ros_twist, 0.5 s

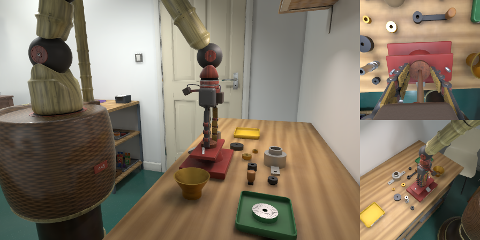R 526 195 98, 0 0 -100, 8 -100 0, 54. Base. Camera 755 -520 346, -42 88 -23, 91 42 -3

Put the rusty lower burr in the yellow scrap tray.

twist: {linear: {x: -0.001, y: -0.002, z: 0.162}, angular: {x: 0.00, y: 0.00, z: 0.00}}
gripper: {position: 0.045}
cmd_vel: {linear: {x: 0.000, y: 0.000}, angular: {z: 0.000}}
